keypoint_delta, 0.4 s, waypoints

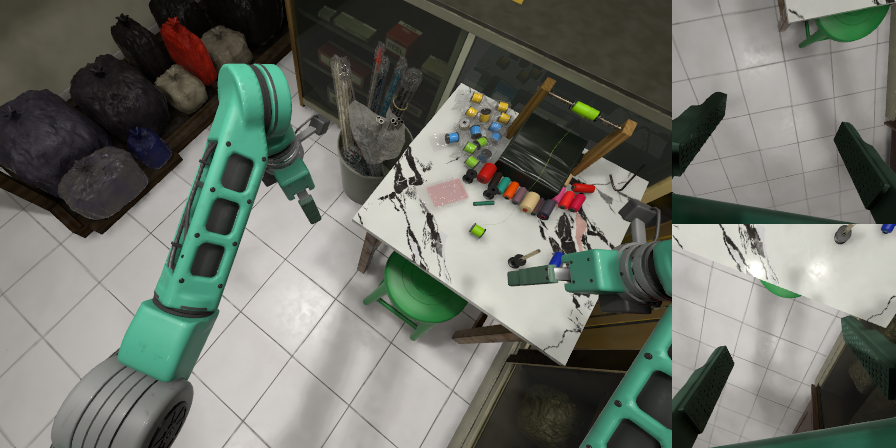R 331 495 98, -11 99 13, 99 12 -5, 104. L -66 547 274, 13 99 -1, 46 -7 -88, 104. Base. Camera 801, 0 93 36, 100 0 0

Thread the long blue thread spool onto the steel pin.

R500601500 L500601500 B500500500
